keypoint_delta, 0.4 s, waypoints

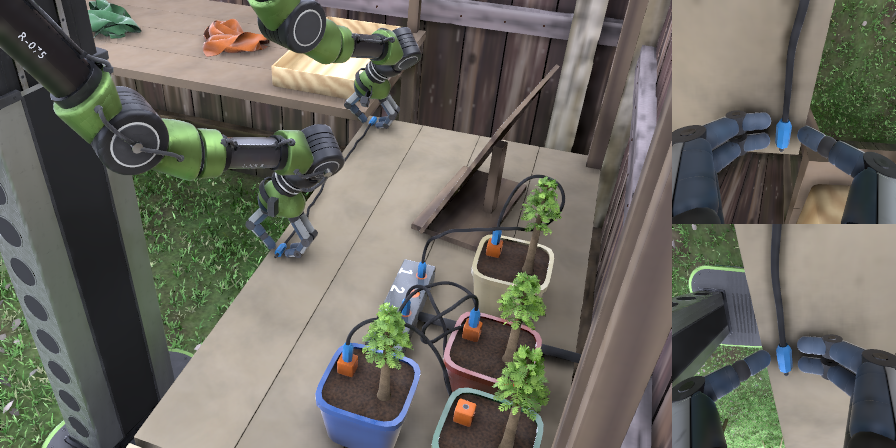R -103 830 1013, -4 99 -11, 94 0 -35, 26, tips 0 -22 129, 12 21 131, -12 21 131. L 94 830 1523, 4 99 12, -93 -1 36, 26, tips 0 22 129, 12 -21 130, -12 -21 130. Base. Camera 831, 0 60 80, 100 0 0

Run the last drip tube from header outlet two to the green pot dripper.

R500504500506499498494499503t500504501i500496500m500495500 L500503500507501497493501502t500496500i500504500m500504500 B500500500
